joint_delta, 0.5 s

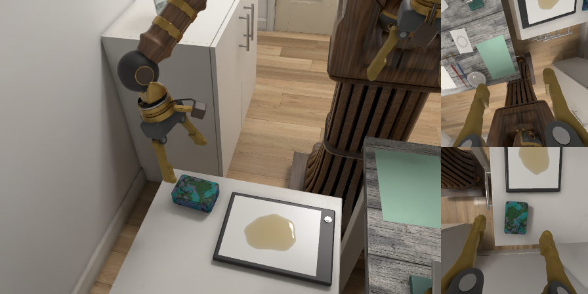R joints 121 22 -19 62 26 -65 -116, 544 -439 862, 5 31 -95, 96 -27 -4, 100. L joints 149 -12 41 80 -14 -69 46, 427 -50 1040, 0 0 -100, 0 -100 0, 100. Torso joints 312. Camera 1008 -214 1407, -67 -21 -71, -26 97 -5

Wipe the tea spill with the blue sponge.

R437525548432484478405500 L500500500499500499500500
